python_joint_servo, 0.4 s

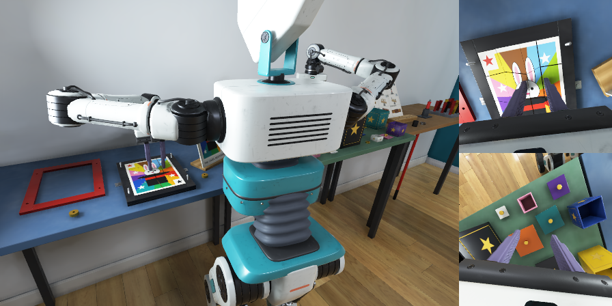R joints 124 64 -107 91 -75 103 -128, 450 -400 1028, 0 0 -100, 43 90 0, 74. L joints 100 67 -107 115 -90 81 54, 402 316 851, 0 0 -100, 12 -99 0, 41. Torso joints 313. Base. Camera -529 346 1323, 85 -31 -42, -33 -94 3
right.servo_j([2.156, 1.121, -1.875, 1.589, -1.315, 1.793, -2.242])
right.gripper.move(0.074)
left.servo_j([1.747, 1.176, -1.872, 2.014, -1.573, 1.416, 0.944])
left.gripper.move(0.041)
torso.move(0.313)
base.move(0.000, 0.000, 0.000)

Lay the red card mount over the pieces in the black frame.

right.servo_j([2.156, 1.121, -1.875, 1.589, -1.314, 1.793, -2.241])
left.servo_j([1.799, 1.251, -1.829, 1.987, -1.526, 1.503, 0.841])
left.gripper.move(0.052)
